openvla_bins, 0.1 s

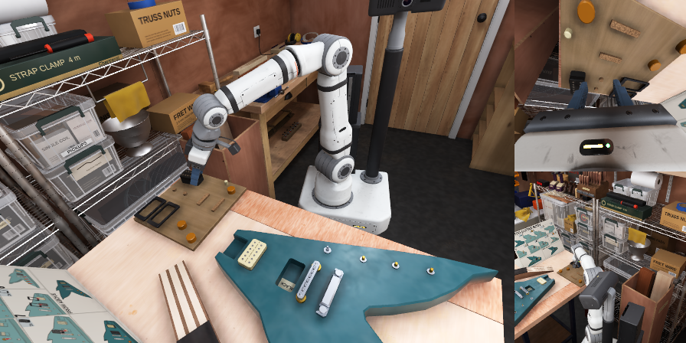R -183 12 791, -29 72 63, -13 62 -77, 47. Base. Camera 561, -13 -78 -61

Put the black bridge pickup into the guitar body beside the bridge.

120 124 140 129 138 136 109 128 128 128
